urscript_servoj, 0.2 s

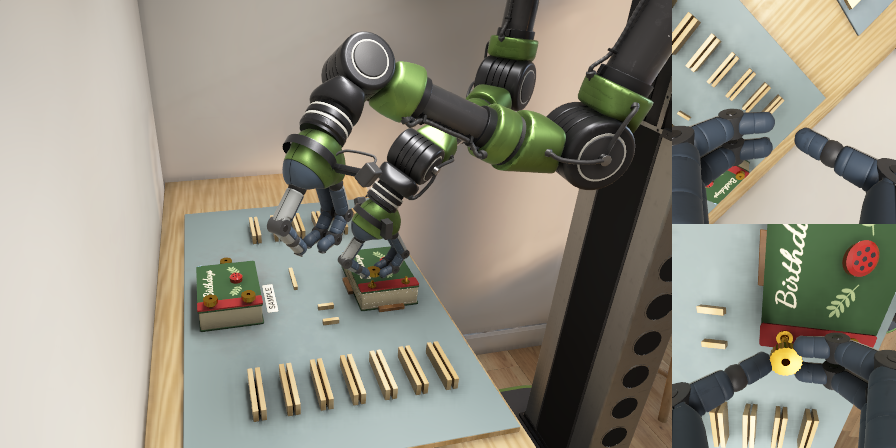R joints -38 1 85 159 51 34, 454 33 901, 0 0 -100, -98 -21 0, 15, tips 0 -17 129, 12 16 130, -12 15 130. L joints -5 15 101 143 77 39, 618 267 1112, 12 18 -98, 75 63 21, 16, tips 0 17 129, 12 -16 131, -12 -16 131. Torso joints 816. Base. Camera 726 867 1484, -21 -85 -48, -97 23 1
servoj([-0.6665, 0.0201, 1.4900, 2.7726, 0.8957, 0.5951]) # right
rq_move(224) # right
set_thumb([0.000, -0.017, 0.129]) # right
set_index([0.012, 0.016, 0.130]) # right
set_middle([-0.012, 0.015, 0.130]) # right
servoj([-0.0860, 0.2533, 1.7577, 2.4949, 1.3520, 0.6871]) # left
rq_move(223) # left
set_thumb([0.000, 0.017, 0.129]) # left
set_index([0.012, -0.016, 0.131]) # left
set_middle([-0.012, -0.016, 0.131]) # left
set_torso([0.816])
set_base([0.000, 0.000, 0.0000])

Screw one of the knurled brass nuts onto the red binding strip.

servoj([-0.6629, 0.0233, 1.4605, 2.7658, 0.8695, 0.6038]) # right
rq_move(254) # right
set_thumb([0.000, -0.012, 0.127]) # right
set_index([0.012, 0.010, 0.128]) # right
set_middle([-0.012, 0.012, 0.128]) # right
rq_move(224) # left
set_thumb([0.000, 0.016, 0.129]) # left
set_index([0.012, -0.015, 0.130]) # left
set_middle([-0.012, -0.016, 0.130]) # left
set_base([0.000, 0.000, 0.0001])
